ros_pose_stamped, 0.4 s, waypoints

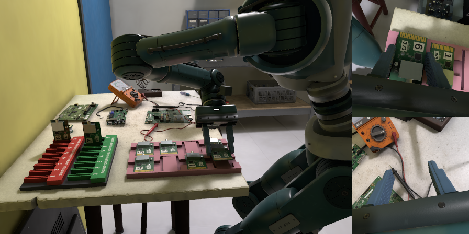R 532 -242 841, 68 -12 -72, -19 -98 -2, 58. L 182 172 764, -35 60 -72, 87 50 0, 49. Base. Camera -43 876 1116, 42 -84 -33, -90 -44 -2
right_pose: {position: {x: 0.5316, y: -0.2425, z: 0.8413}, orientation: {x: 0.923, y: -0.093, z: 0.372, w: 0.027}}
right_gripper: {position: 0.0579}
left_pose: {position: {x: 0.1822, y: 0.1717, z: 0.7636}, orientation: {x: -0.464, y: -0.802, z: -0.186, w: 0.327}}
left_gripper: {position: 0.0488}
base: {forward: 0.0000, left: 0.0000, turn_left: 0.000}

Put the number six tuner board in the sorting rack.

right_pose: {position: {x: 0.5316, y: -0.2424, z: 0.8414}, orientation: {x: 0.924, y: -0.092, z: 0.371, w: 0.026}}
left_pose: {position: {x: 0.3139, y: 0.2157, z: 0.7853}, orientation: {x: -0.499, y: -0.853, z: -0.090, w: 0.126}}
left_gripper: {position: 0.0388}
base: {forward: 0.0000, left: -0.0002, turn_left: 0.000}
